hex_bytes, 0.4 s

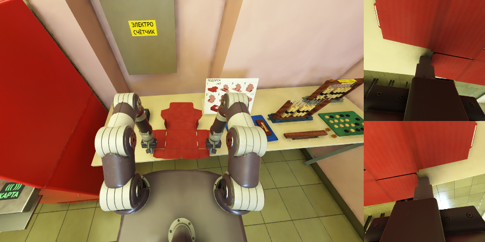R 210 836 328, 1 98 -21, 100 -1 0, 0. L -217 836 329, -2 98 -21, 100 2 0, 0. Base. Head 0 54. Camera 851, 0 81 58, 100 0 0

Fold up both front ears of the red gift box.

7E87D5777800800800FFF7E9831774800800800FFF800800800800800
